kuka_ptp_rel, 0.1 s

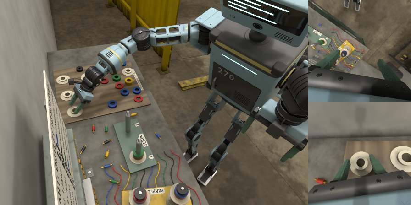R joints 97 47 -98 50 -99 31 20, 712 -510 865, 64 -8 -76, -14 -99 -1, 56. L joints 140 39 -87 78 -71 115 -136, 507 268 1259, 0 0 -100, 0 100 0, 110. Torso joints 452. Base. Camera 985 259 1755, -51 -44 -74, -72 69 9

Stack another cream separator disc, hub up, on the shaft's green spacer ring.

R: PTP_REL {A1 -0.55, A2 -0.46, A3 0.16, A4 -0.85, A5 0.42, A6 -0.43, A7 -0.57}
